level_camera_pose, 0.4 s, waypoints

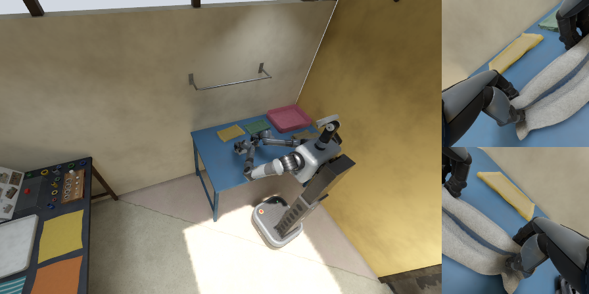R 399 1444 1334, -1 100 1, -59 -1 81, 20, tips 16 23 124, 25 61 125, 6 57 126, -13 50 122. L 242 1442 1232, 0 100 2, 47 1 -88, 19, tips 17 -23 125, 24 -58 126, 6 -58 126, -13 -50 122. Base. Camera 1469, 3 75 66, 100 -5 0
R600861583499600501441499581020t500500500i500500500m500500500r500500500 L561861558500600502547501412019t500500500i500500500m500500500r500500500 B500500500

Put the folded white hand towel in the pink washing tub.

R600862584500600500442500581000t506545481i498474489m500488493r500502499 L560862557500600501547501412000t502472491i499516494m500510495r500501499
